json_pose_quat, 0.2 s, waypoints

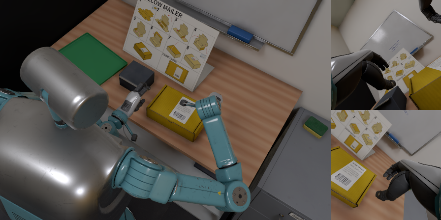R 506 -297 935, 5 6 -100, 99 -11 4, 50, tips 15 14 124, 21 79 125, 4 79 125. L 481 -34 904, 86 -7 -50, -50 4 -87, 45, tips 15 -17 124, 21 -77 125, 4 -77 125. Base. Camera -215 -419 1991, 51 21 -83, 45 -89 4
{"right": {"position": [0.506, -0.297, 0.935], "rotation": [0.006, -0.744, -0.667, -0.040], "gripper": 0.050, "thumb": [0.015, 0.014, 0.124], "index": [0.021, 0.079, 0.125], "middle": [0.004, 0.079, 0.125]}, "left": {"position": [0.481, -0.034, 0.904], "rotation": [0.340, -0.587, 0.636, -0.367], "gripper": 0.045, "thumb": [0.015, -0.017, 0.124], "index": [0.021, -0.077, 0.125], "middle": [0.004, -0.077, 0.125]}, "base": [0.000, 0.000, 0.000]}

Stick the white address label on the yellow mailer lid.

{"done": true}
